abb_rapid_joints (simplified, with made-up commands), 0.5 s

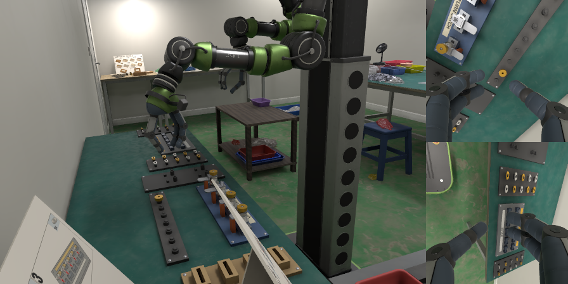R joints -10 -46 143 0 -108 2, 225 -198 248, 47 7 -88, 87 12 48, 26, tips 0 -22 145, 12 21 147, -12 21 147. L joints -6 7 91 -21 -66 -146, 566 206 185, -2 -1 -100, 91 42 -2, 33, tips 0 26 146, 12 -24 146, -12 -24 146. Torso joints 830. Base. Camera 707 1006 450, -30 -90 -31, -94 33 -6
T_ROB_R: MoveAbsJ [-9.6,-46.0,142.7,0.4,-108.1,1.8], v10, fine, tool0;
T_ROB_R: g_MoveTo 25.6;
T_ROB_R: Set_thumb [0.0,-21.8,145.3];
T_ROB_R: Set_index [11.5,20.7,146.8];
T_ROB_R: Set_middle [-11.5,21.1,146.9];
T_ROB_L: MoveAbsJ [-5.8,7.1,91.4,-20.7,-65.5,-146.2], v10, fine, tool0;
T_ROB_L: g_MoveTo 32.7;
T_ROB_L: Set_thumb [0.0,25.5,145.5];
T_ROB_L: Set_index [11.5,-24.5,146.5];
T_ROB_L: Set_middle [-11.5,-24.1,146.4];
Set_torso [830.0];
Set_base [0.0,0.0,0.0];

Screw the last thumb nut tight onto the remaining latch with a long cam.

T_ROB_R: g_MoveTo 25.5;
T_ROB_R: Set_index [11.5,20.4,146.7];
T_ROB_R: Set_middle [-11.5,20.8,146.9];
T_ROB_L: MoveAbsJ [-9.8,18.2,56.0,-32.3,-46.3,-125.3], v300, fine, tool0;
T_ROB_L: Set_index [11.5,-24.4,146.5];
T_ROB_L: Set_middle [-11.5,-24.2,146.3];
